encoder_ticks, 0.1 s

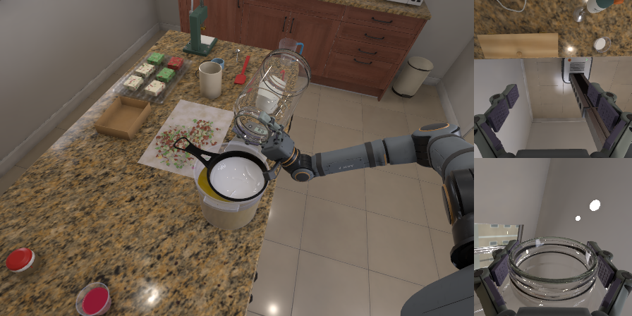R joints -35 62 99 -120 -69 69, 467 -447 370, 78 7 62, -61 24 75, 101. L joints 1 138 116 135 -72 18, 403 335 452, 0 0 -100, 0 -100 0, 106. Torso joints 928. Camera 381 63 835, 12 -63 -76, -96 -27 7
1654,2749,3171,681,1268,2837,101,2059,3619,3372,3586,1234,2256,106,928

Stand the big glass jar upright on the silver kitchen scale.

1679,2740,3128,658,1198,2943,92,2062,3611,3374,3580,1230,2259,106,929
